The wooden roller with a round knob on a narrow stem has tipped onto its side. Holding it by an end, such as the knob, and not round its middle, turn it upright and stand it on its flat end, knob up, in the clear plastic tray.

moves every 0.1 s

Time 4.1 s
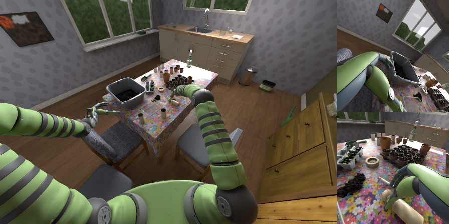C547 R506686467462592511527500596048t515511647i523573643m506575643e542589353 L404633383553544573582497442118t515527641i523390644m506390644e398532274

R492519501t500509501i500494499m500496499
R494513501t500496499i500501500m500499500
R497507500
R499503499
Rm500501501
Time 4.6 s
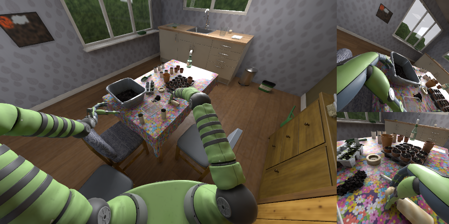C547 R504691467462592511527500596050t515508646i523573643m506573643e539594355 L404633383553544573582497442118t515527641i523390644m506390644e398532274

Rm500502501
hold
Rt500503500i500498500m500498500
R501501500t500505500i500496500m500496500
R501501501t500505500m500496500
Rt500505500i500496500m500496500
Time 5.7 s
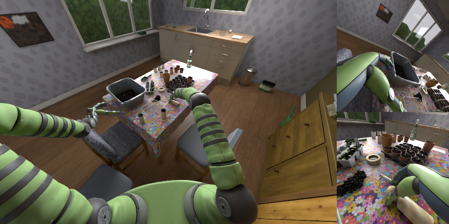C547 R504691468462592511527499596034t515520648i523569643m506569643e539595355 L405633383553544573582497442118t515527641i523390644m506390644e398532274

R500497497499497500500
R500493495499493500500t501523499i498482495m500488497
R499490490499487501500m500488496
R499489485500483501500t501514500i499485496m500490497
R498491479500480501500t502514499
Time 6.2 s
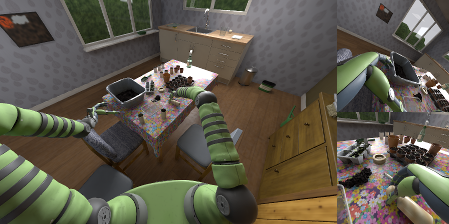C547 R503689464461592504512500599032t514522648i524568644m506568644e547593355 L405633383553544573582497442118t515527641i523390644m506390644e398532274

R496494475500479500500t502517499i498484495m499489496
R495498476500479500500t503522499i497483495e543507502
R495501479500481500500t503524499i497482494
R497504484500483501500t503523499
R498505487500486501500
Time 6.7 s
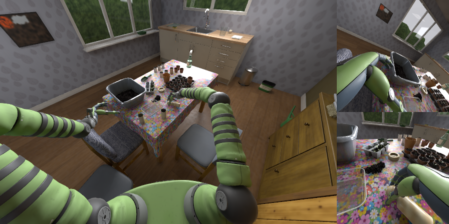C547 R501689454461592494484500599032t515522648i523569644m505568644e564594356 L404633383553544573582497442118t515527641i523390644m506390644e398532274

R500506491500489501500
R500506494500493500500
R500504497500496500500
hold
hold
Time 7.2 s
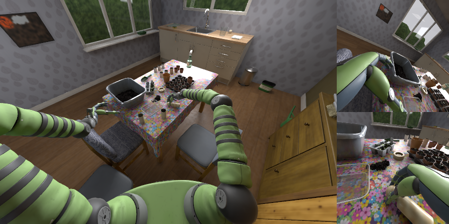C547 R501691453462592491475499597031t515522648i523568644m505568644e569599357 L404633383553544573582497442118t515527641i523390644m506390644e398532274

hold
R500502499500500499500t501511500i499491498m500494498
R499501499500500498500t499500500i500500501m500500501
R499501498500501496500t500499500i500501500m500501500
R498501498500501494500t500499500i500502499m500502500
R498501499501502491500t500499500i500502499m500503500
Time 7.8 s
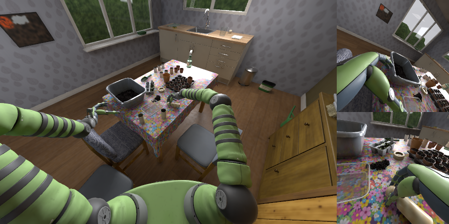C547 R501691453465593491476500597037t515518648i523570644m505569644e566597356 L404633383553544573582497442118t515527641i523390644m506390644e398533274

R498501499502502488500t500499500i500503500m500504500
R497500499502503485500t500491499i500506500m500509501
R497500499502503482500t500488498i500504500m500509501
R496500499503504480500t500487498i500501500m501508501
R496500499504504479500t500493498m501506501
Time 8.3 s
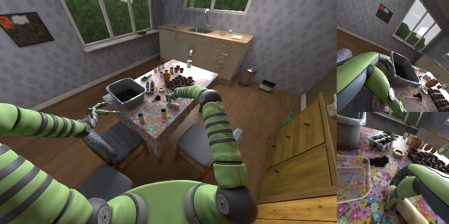C547 R501692453486599495479502598055t515506646i523576644m506576643e548589354 L404633383553544573582497442118t515527641i523390644m506390644e398533274

R496500499504504478500t500500499
R497499500504504478500t500504500i500498499m500500501
R497499500504504478500t500514502i499491498m500494499
R497500500504504479500t500523502i499486497m499489497
R497500500504503481500t500518502i499491498m500492498
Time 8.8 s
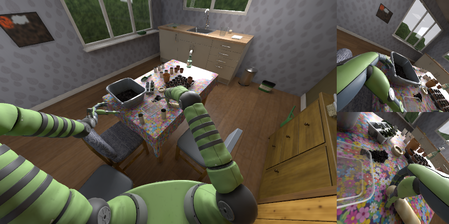C547 R501692453517599501485502599041t515515647i523569642m506572642e524589349 L405633383553544573582497442118t515527641i523390644m506390644e398533274

R498500500503503483500t501508500i500493499m500495500
R499501500503502485500t501497499i500497500m500499501
R499501500502502487500t501493499i500500501m500501501
R499502500502502489500
R500502499502502491500
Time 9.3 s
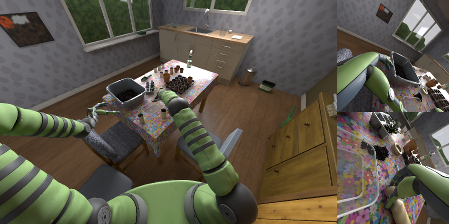C547 R500691454537593504489500599044t515511646i523568643m506571644e511595345 L405633383553544573582497442118t515527641i523390644m506390644e398533274

hold
R502501499t500501500
hold
hold
hold
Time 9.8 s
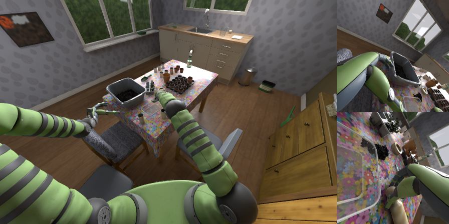C547 R501691454542591505490499599045t515510646i523568643m506571644e509597344 L405633383553544573582497442118t515527641i523390644m506390644e398533274

R502501499499505500500
R502501500499510500500
R502501501499515500500
R502501501500516500500
R503501501500515500500
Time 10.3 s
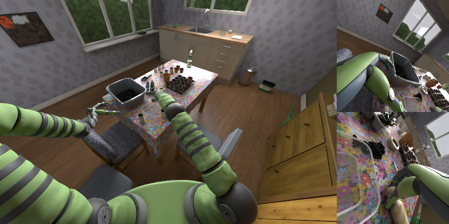C547 R501691454542591498506500600045t515510646i523568643m506571644e509604346 L405633383553544573582497442118t515527641i523390644m506390644e398533274

R503501500500514500500
R502501499500511500500
R502501499500509500500
hold
hold
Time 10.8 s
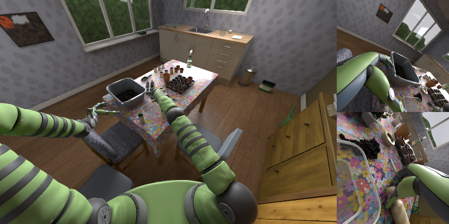C547 R501691454541591493519499598045t515510646i523568643m506571644e510614347 L405633383553544573582497442118t515527641i523390644m506390644e398533274

hold
hold
R503500497t501507501i500497500m500498500
Rt501517501i499492498m500495498
R503500496t501526501i498485496m500492497
Rt501524500i498483495m500492497
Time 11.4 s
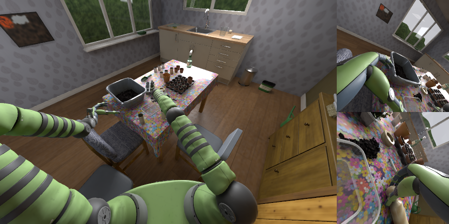C547 R501691454541591493519499598036t516518647i523568643m506570643e510613347 L405633383553544573582497442118t515527641i523390644m506390644e398533274

Rt501523499i498479494m500489497
Rt501520499m500488497
Ri498478493
R501499498i498479493
R499492498500500503500
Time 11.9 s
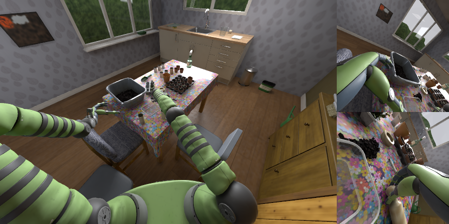C547 R501691454541591493519499598032t516522648i523568644m506569644e510612347 L405633383553544573582497442118t515527641i523390644m506390644e398532274

R497482497501500506500
R495469495503499512500t501516499i497480493m500490496
R493461493505499517500t501518499i497479493
R490459492506499520500t501515500i497481494
R488460491507498522500t501519499i497480493
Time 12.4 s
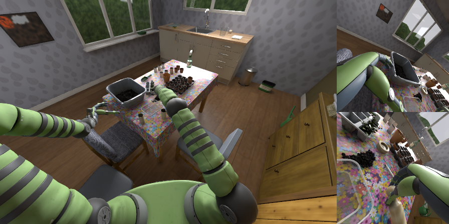C547 R498680452525597497519498598032t516521648i523568644m506569644e510591343 L405633383553544573582497442118t515527641i523390644m506390644e398532274

R486463490508498522500t501520499i497479493m500490496
R485465489509497522500
R484468489509496522500
R483471490509495522500
R483474490509495522500
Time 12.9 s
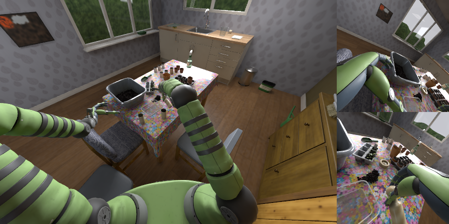C547 R489666449492599511515491598032t515521648i523568644m506569644e516569336 L405633383553544573582497442118t515527641i523390644m506390644e398533274

R483478489509494521500
R483480489509493521500
R484483490509492520500
R485486491509491520500
R485489492508490520500
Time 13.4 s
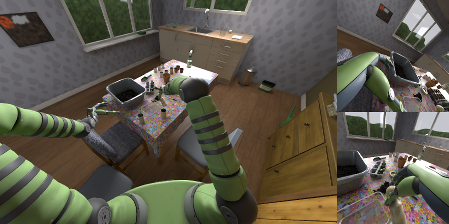C547 R479658446461590521509481598032t515521648i523568644m506569644e525560334 L405633383553544573582497442118t515527641i523390644m506390644e398533274

R486491492508489520500e537501514
R487493493508488520500
R488495493508488519500
R490497494508488519500
R491499495507487519500
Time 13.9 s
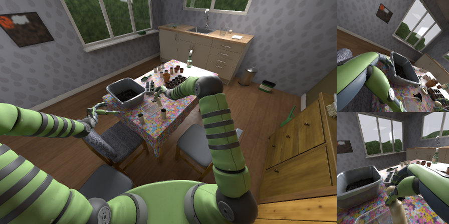C547 R472654443434572522499470596032t515521648i523568644m506569644e540562340 L405633383553544573582497442118t515527641i523390644m506390644e398533274

R493501496507487519500
R494502498506486519500
R495504498506487518500
R497504499505488516500
R498505499504490514500
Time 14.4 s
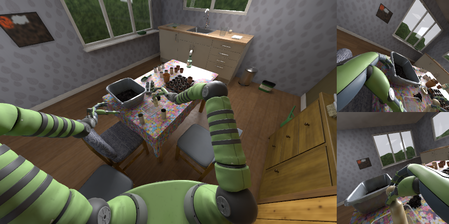C547 R467654442414550513491460591032t515521648i523568644m506569644e551576349 L404633383553544573582497442118t515527641i523390644m506390644e398533274

R500505499503492512500
R500505499502493509500
hold
R500500499501498503500
hold
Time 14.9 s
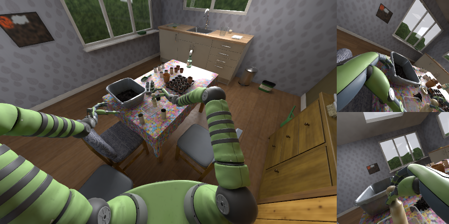C547 R467655441408539506487456589032t515521648i523568644m506569644e553585353 L404633383553544573582497442118t515527641i523390644m506390644e398532274

R501500499
hold
hold
Ri498478492
R501501500502499500500
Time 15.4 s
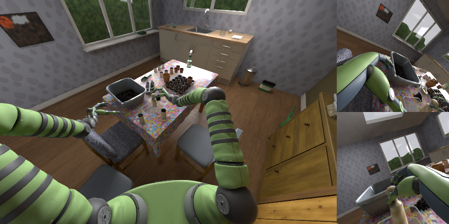C547 R467656441408538506488456589032t515521648i523568644m506569644e554585353 L404633383553544573582497442118t515527641i523390644m506390644e398532274

R501505500504498501500
R501511500507496502500
R501515500510494504500
R501517500511493505500
R501517500511494505500t503520500
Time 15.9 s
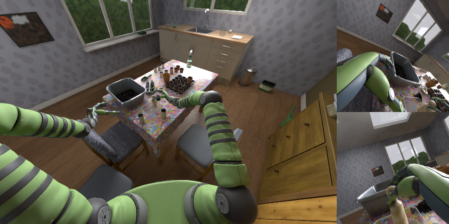C547 R467660442406535504484446583032t515521648i524568644m506569644e553594356 L404633383553544573582497442118t515527641i523390644m506390644e398533274

R501515500510494504500
R501513500509495504500
R501512500508496503500
R501513499
R501512499503499501500
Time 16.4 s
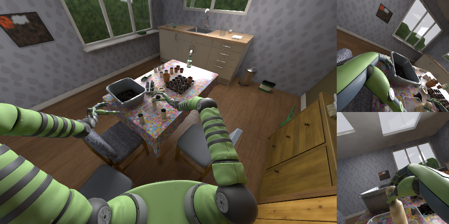C547 R467666442404529502482436574030t516523649i524567644m506568644e552607358 L404633383553544573582497442118t515527641i523390644m506390644e398532274

R501511499
R500507500
R501503500
R500503499t501518498i496478491m500491497
hold
